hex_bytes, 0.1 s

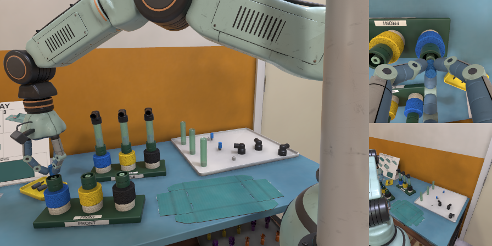R -348 262 528, -1 100 1, -88 -2 47, 11, tips 0 -13 146, 13 6 146, -11 6 147. Base. Camera 406, -1 28 96, 100 3 0

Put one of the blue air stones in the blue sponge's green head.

8007FE81C800800800FFF80080080080080080080D7F57F3800800800
